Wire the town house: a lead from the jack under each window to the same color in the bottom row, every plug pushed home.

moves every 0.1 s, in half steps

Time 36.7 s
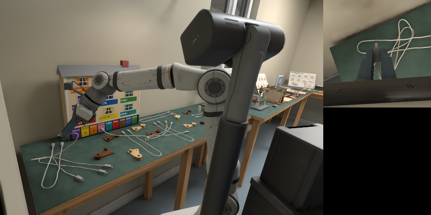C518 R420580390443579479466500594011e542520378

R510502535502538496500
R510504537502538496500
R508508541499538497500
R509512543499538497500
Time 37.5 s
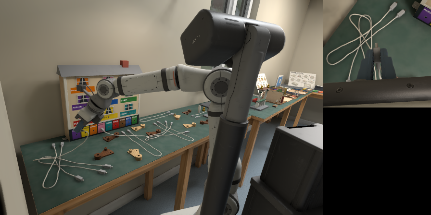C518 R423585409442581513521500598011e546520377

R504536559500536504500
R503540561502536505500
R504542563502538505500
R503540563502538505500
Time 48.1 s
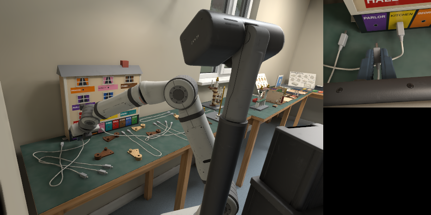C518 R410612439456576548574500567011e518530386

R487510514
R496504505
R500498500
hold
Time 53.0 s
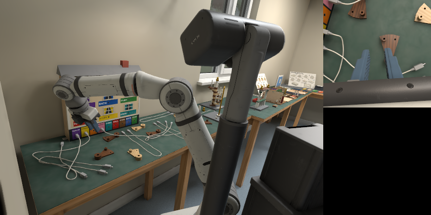C518 R437590420523587543588500453024e515531380

R535514461497538501500
R535514461497538501500
R535514461500538500500
R535514461500538500500
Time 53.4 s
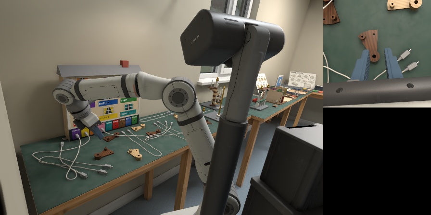C518 R444592412533588534571500430024e517530379

R533516460497536501500
R532518464497536501500
R528520467497538501500
R524526471499538502500
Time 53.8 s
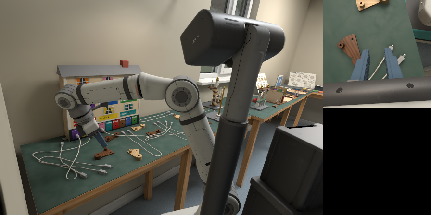C518 R451596404541588523549500413024e519529378

R519530478498538504500
R512534483498536504500
R508536488498532504500
R503532493499526502500
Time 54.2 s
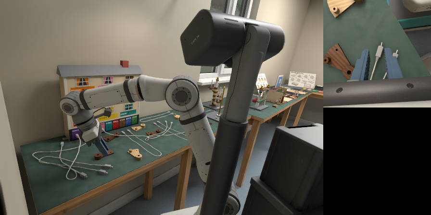C518 R454604400543590511524500403024e519529379

R501522498499518502500
R498512499499508502500
hold
hold
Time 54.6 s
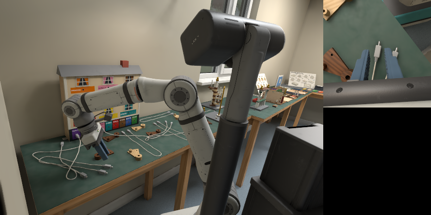C518 R454607399543590507516500401024e518529380

hold
R502506501501498494504
R504514502501498487500
R504524502502496481500
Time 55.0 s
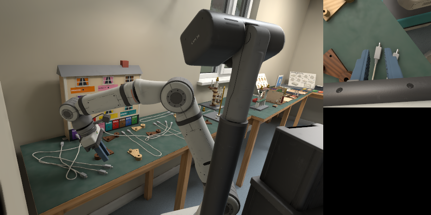C518 R455609400549587508517500401028e516530380

R506528501504492477500
R505530502506492476500
R504526502505494480500
R504522502504496486500
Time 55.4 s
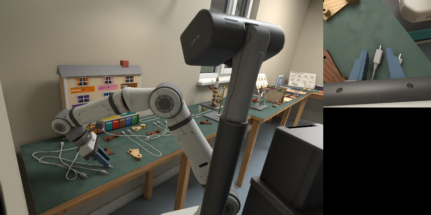C518 R456615400561578514522500402028e507535380

R502522501
R502520501501500498500
R500518500499500497500
hold
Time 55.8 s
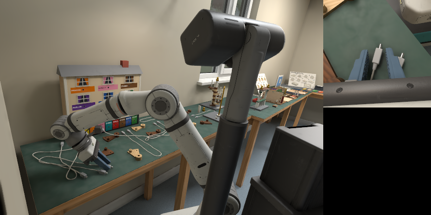C518 R456619400563576514522500403028e505537380

hold
hold
R500504500501500503472
hold
R500504500500500500500
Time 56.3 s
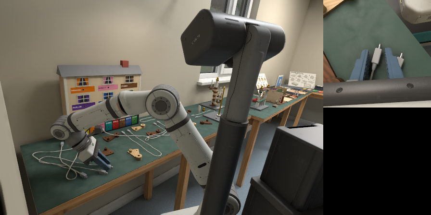C518 R456619399563577514522500403020e505537380

hold
hold
hold
hold
hold
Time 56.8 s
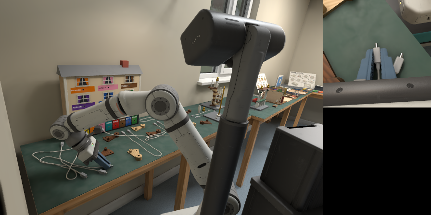C518 R456619400563576514522499403011e504538380

R492484503502498501500
R485464504501494503500
R486456511499484502500
R488462521499472502500
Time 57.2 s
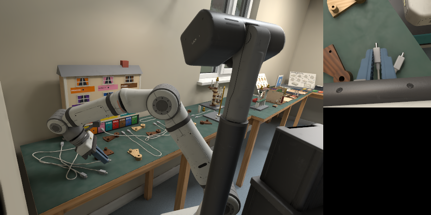C518 R453612402561577519531500405011e505537380

R490468526499466502500
R493472530499464502500
R492478532499464502500
R491478529502462501500
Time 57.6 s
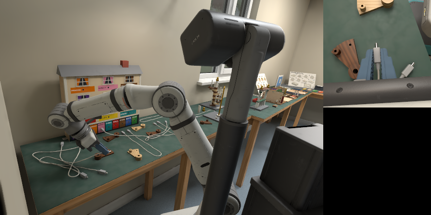C518 R452606408552578534555500416011e509534379

R491480529502462501500
R492480527500462500500
R490480528501464498500
R490480526503464499500
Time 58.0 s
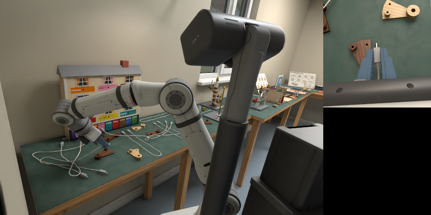C518 R449602414541578548576500435011e514531377

R490482526502462501500
R490480526502462501500
R488480527501464498500
R488482527501464498500
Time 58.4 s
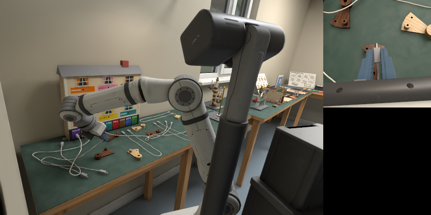C518 R447598420527577557591499458011e520528377

R489484526502464501500
R489486526502462501500
R488490527502462501500
R488492527502464501500
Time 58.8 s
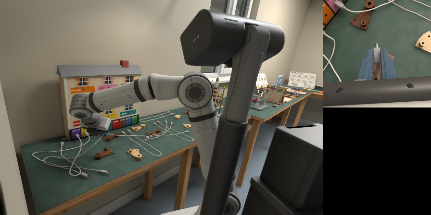C518 R444596426509577563599500485011e527525377

R488496527500464500500
R485500528501462498500
R485502528503462499500
R485506528502464501500
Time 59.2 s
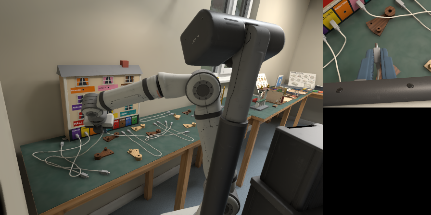C518 R441596432492576564599500513011e533523378

R485510528502464501500
R485514528502464501500
R484516530502462501500
R484518530500462500500
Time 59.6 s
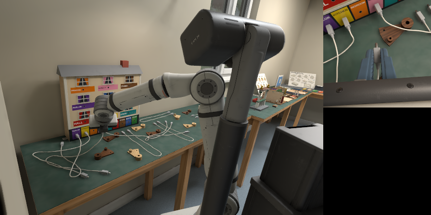C518 R438599438474576560592500540011e537522379

R482522531500464500500
R478524534500464500500
R476530539502468501500
R473532540502474501500
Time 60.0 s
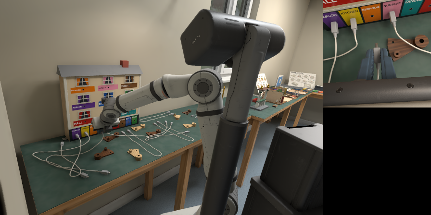C518 R433605446460576552579500561011e536522383

R469536541500482500500
R468534538500488500500
R470530533
R478522525
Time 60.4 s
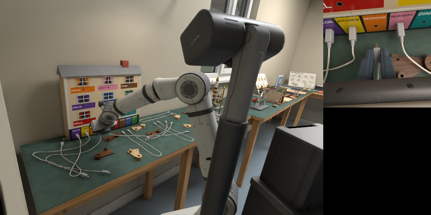C518 R426612454456576548574500567011e528526389

R487512514
hold
R500500500
hold
R500500500
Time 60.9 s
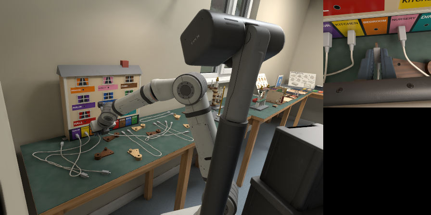C518 R425613455456576549574500567011e526527390

R492500507
R485500518
R482500520
R486496516
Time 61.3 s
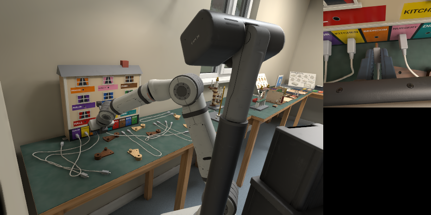C518 R422613458456576548574500567011e524528392

R487498514
R490500513
R490500513
R490498513
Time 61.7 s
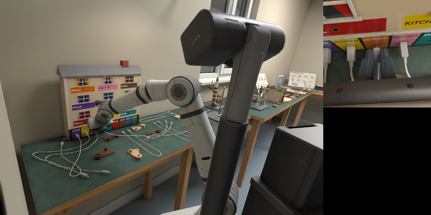C518 R420613461456576548574500567011e522530394

R484498515
R484498517
hold
R489500510
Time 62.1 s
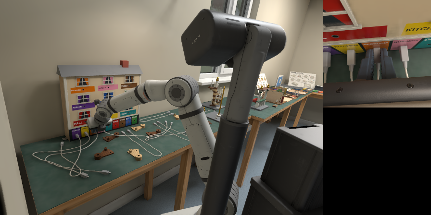C518 R419613462457577548574500567011e520531395

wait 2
R493498506
R498498499
hold
R498498499501500503513
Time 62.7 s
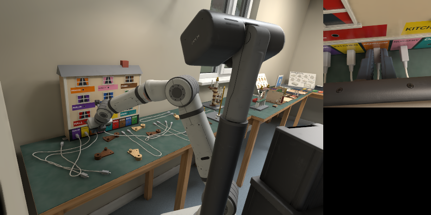C518 R419613462456576548574500567011e521530394

hold
hold
R501500498500500500500
R502498496
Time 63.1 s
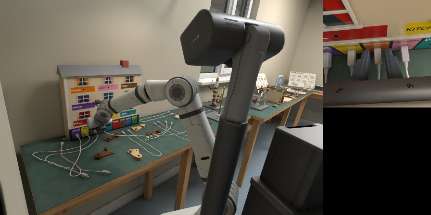C518 R419613462456576548574500567024e521530394

R509484489
R521470479498502499500
R535458465497506497500
R548452462495510496500
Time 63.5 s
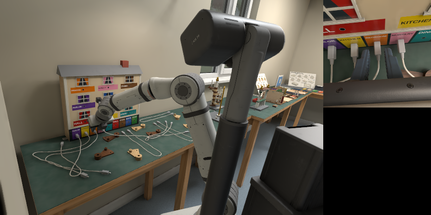C518 R423608457458577548575500566024e526527391

R560446488495508496500
R569448522496506498500
R573462548496508498500
R573474561494512495500
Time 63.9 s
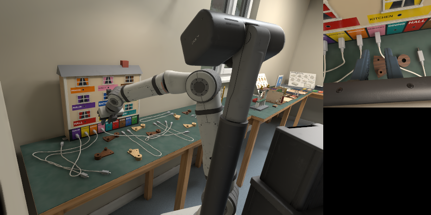C518 R437597460462579548579501561024e537523387

R572492565487520490500
R570506560483526488500
R558528546482526487500
R543544535483524490500
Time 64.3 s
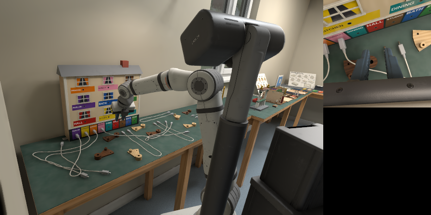C518 R452598472476587544588500547024e538523392

R524550520488518492500
R512540508493510497500
R504522500
R500508500500502500500
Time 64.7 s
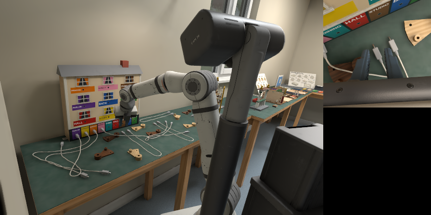C518 R456607475483590540592501539024e535525396

hold
hold
R500504500505498502504
R500512500511496505500
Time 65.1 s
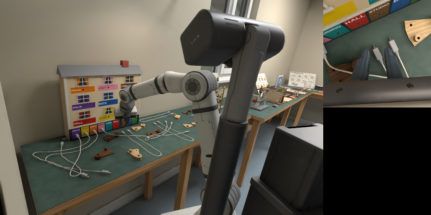C518 R455607475482589542592500539024e535525395

R500522500518496508500
R497528501522496510500
R496530500522494510500
R496526498518494508500
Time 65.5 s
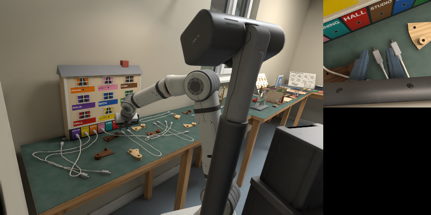C518 R455613475475581553591500542028e536524393

R498522499511498505500
R500520500507500503500
R500520500
R501518498
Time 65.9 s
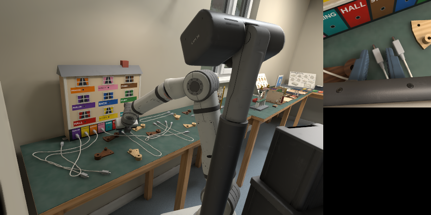C518 R455618475472577558590500543028e535524393

R500512500500498500500
R500504500
hold
hold
R500500500500500500472
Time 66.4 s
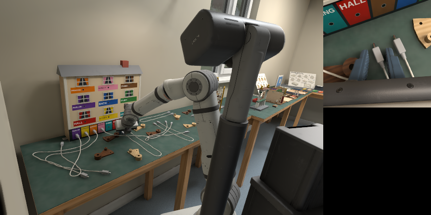C518 R455619475472577558590500544028e535524394

hold
hold
hold
hold
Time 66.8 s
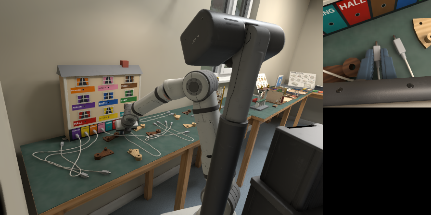C518 R455619475472576558590500544011e535524394

hold
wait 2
R499482502500498500500
R497466503500492500500
R489468504500482500500
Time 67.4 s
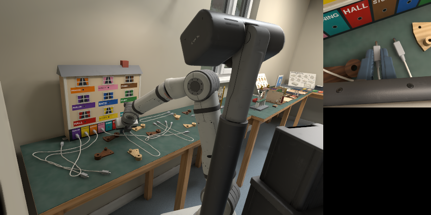C518 R454616475470577557589500547011e536524393

R484484506502474501500
R483494508502470501500
R484496506502472501500
R489496506502480501500
